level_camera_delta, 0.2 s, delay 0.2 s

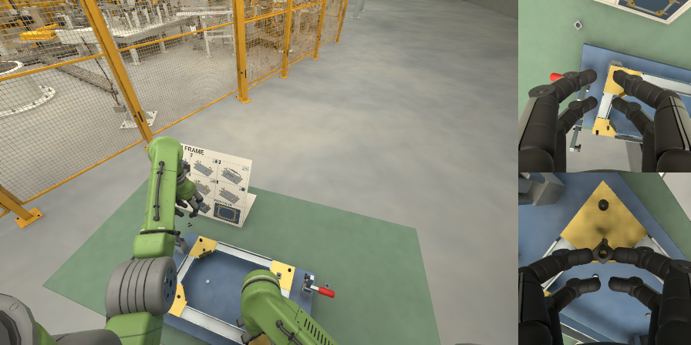R 6 718 126, 1 100 0, -90 0 -44, 18, tips 18 -18 130, 18 16 131, -18 11 129, -18 -13 129. L -243 597 424, 0 100 -1, 99 0 -11, 17, tips 18 17 146, 18 -17 146, -18 -16 146, -18 17 146. Base. Camera 1673, 0 70 71, 100 0 0

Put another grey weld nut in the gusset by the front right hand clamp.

R499506499500500501486t500502499i500496499m500500500r500500500 L500500500t500501500i500499500m500499500r500500500 B500500500
